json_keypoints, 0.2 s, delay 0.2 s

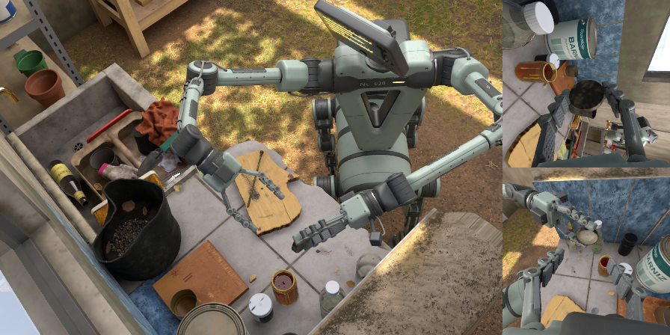R 614 -319 279, 43 69 -58, 71 -66 -25, 85. L 672 -229 236, 36 -89 -29, 26 -20 94, 63. Camera 1181 -175 1303, -55 -15 -82, -5 99 -14
{"right": {"points": [562.4, -401.7, 349.5, 576.9, -284.8, 292.4, 651.3, -353.6, 266.2]}, "left": {"points": [628.8, -122.5, 271.1, 683.0, -237.2, 275.7, 661.5, -220.4, 197.2]}}

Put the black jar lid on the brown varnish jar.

{"right": {"points": [578.9, -416.3, 335.3, 586.2, -316.5, 250.8, 662.6, -387.1, 239.0]}, "left": {"points": [636.4, -136.2, 267.1, 680.6, -252.8, 257.9, 680.1, -226.9, 192.9]}}
